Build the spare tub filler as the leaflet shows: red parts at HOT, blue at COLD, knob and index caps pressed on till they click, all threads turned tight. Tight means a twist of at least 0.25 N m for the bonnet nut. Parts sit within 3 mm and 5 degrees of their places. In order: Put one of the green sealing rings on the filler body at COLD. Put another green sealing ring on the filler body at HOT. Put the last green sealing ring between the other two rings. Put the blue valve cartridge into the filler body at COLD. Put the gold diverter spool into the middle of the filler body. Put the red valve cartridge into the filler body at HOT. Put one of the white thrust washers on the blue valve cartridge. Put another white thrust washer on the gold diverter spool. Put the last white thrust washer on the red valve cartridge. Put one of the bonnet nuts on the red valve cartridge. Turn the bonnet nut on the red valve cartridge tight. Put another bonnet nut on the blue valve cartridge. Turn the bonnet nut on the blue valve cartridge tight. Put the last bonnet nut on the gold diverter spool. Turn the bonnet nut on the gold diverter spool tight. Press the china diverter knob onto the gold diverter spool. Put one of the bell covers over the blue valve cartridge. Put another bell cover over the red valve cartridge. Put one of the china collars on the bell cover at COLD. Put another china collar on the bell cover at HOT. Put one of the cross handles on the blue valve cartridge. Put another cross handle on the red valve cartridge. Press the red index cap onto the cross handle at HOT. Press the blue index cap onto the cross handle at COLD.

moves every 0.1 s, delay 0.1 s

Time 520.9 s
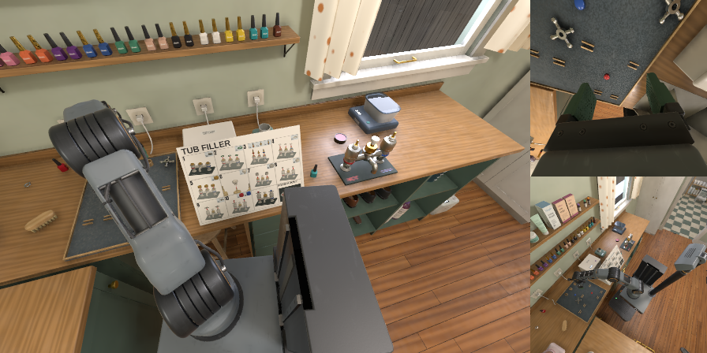C552 R382647377500600499563500577079e431564317 E405552

R452541479500496501500
R454540480500496501500
R461537483500497501500
R471533488500497500500
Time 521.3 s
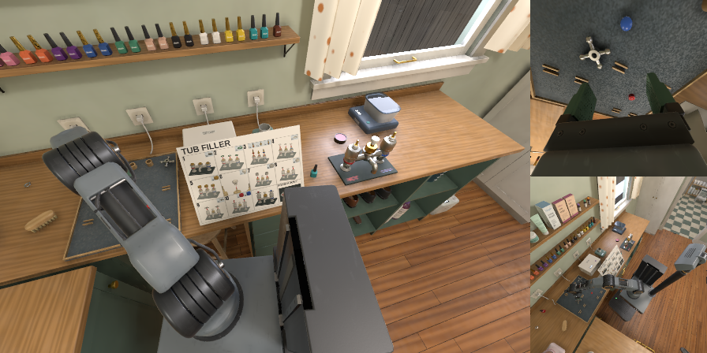C552 R362664368501600499559500581079e418578317 E405552

R482525493
R491518497
R497509499
hold
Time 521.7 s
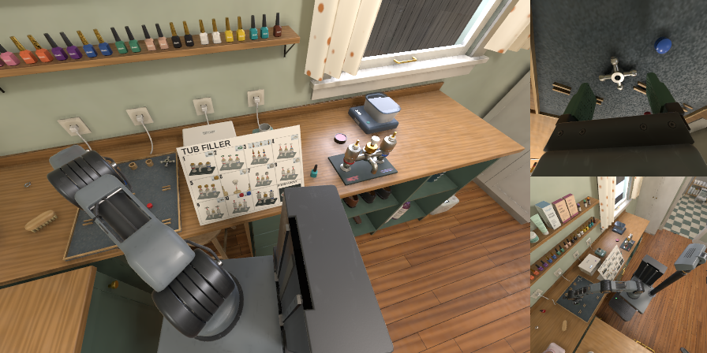C552 R353676365501600499557500583079e412589316 E405552

hold
hold
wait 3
R500505501
R500511501501501501500
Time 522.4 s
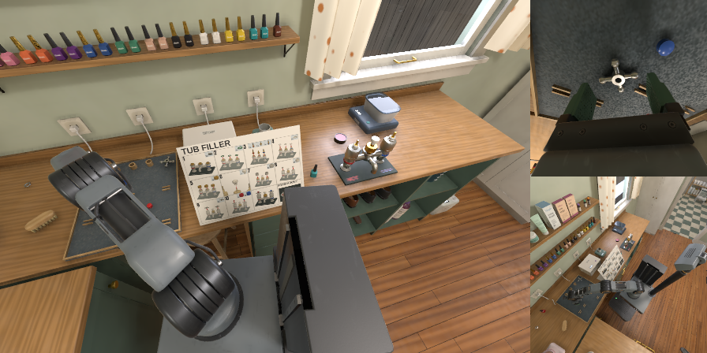C552 R353676365501600499557500582079e412589316 E405552

R500514500
R500513500
R499511500
R499509500
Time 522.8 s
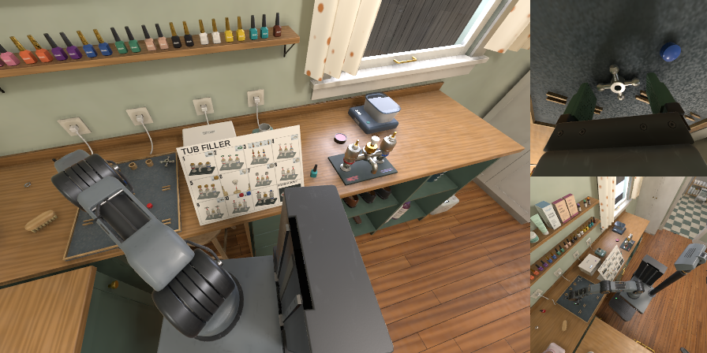C552 R353681365500600500557500582079e411592317 E405552

hold
hold
hold
R500500500500500500460
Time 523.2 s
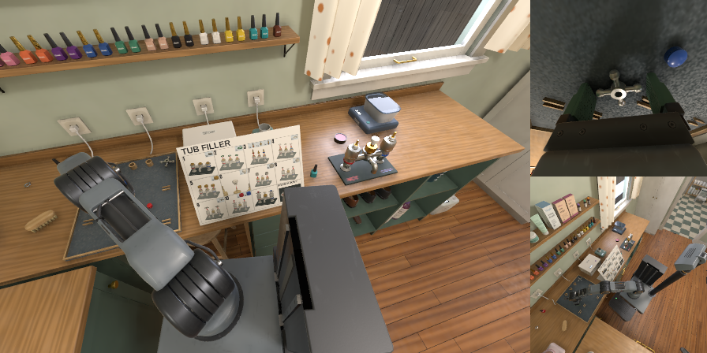C552 R353684365500600500557500582079e411594317 E405552

R500500500500500500460
R500500500500500500460
hold
R500500500500500500460
R500500500500500500490
